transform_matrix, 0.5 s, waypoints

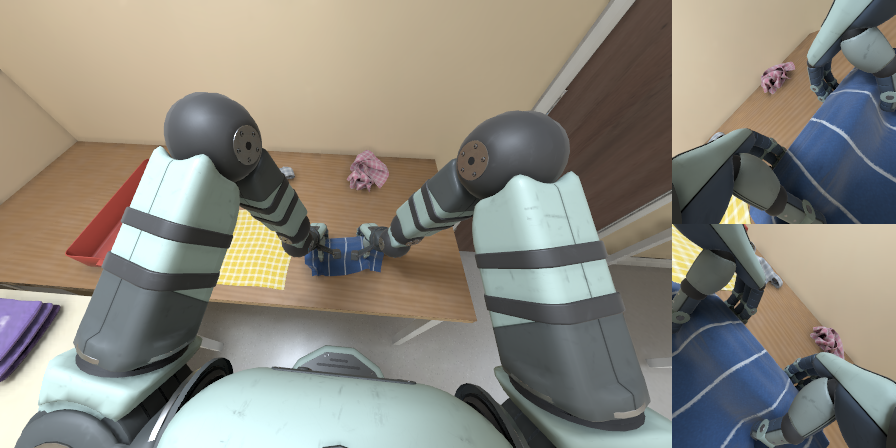R 477 -45 29, -3 12 -99, 97 25 0, 55, tips 13 3 104, 18 71 106, 3 69 105, -11 68 102. L 467 75 30, -1 -13 -99, -100 4 0, 52, tips 14 10 103, 18 -57 106, 3 -52 106, -11 -49 103. Base. Head 5 55. Camera 127 6 639, 57 5 -82, 9 -100 0
right matrix: -0.249 0.968 -0.030 0.477 0.960 0.251 0.124 -0.045 0.127 0.002 -0.992 0.029; gripper: 0.055; thumb: 0.013 0.003 0.104; index: 0.018 0.071 0.106; middle: 0.003 0.069 0.105; ring: -0.011 0.068 0.102
left matrix: -0.039 -0.999 -0.010 0.467 -0.990 0.040 -0.132 0.075 0.133 0.005 -0.991 0.030; gripper: 0.052; thumb: 0.014 0.010 0.103; index: 0.018 -0.057 0.106; middle: 0.003 -0.052 0.106; ring: -0.011 -0.049 0.103
base: 0.000 0.000 0.000
head: 0.088 0.961

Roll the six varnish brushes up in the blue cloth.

right matrix: -0.248 0.968 -0.028 0.474 0.960 0.250 0.125 -0.045 0.128 0.004 -0.992 0.050; gripper: 0.040; thumb: 0.013 0.016 0.104; index: 0.017 0.067 0.105; middle: 0.003 0.064 0.104; ring: -0.010 0.065 0.102
left matrix: -0.039 -0.999 -0.009 0.464 -0.990 0.040 -0.132 0.075 0.132 0.004 -0.991 0.051; gripper: 0.037; thumb: 0.013 -0.005 0.106; index: 0.018 -0.048 0.103; middle: 0.003 -0.048 0.104; ring: -0.010 -0.047 0.103
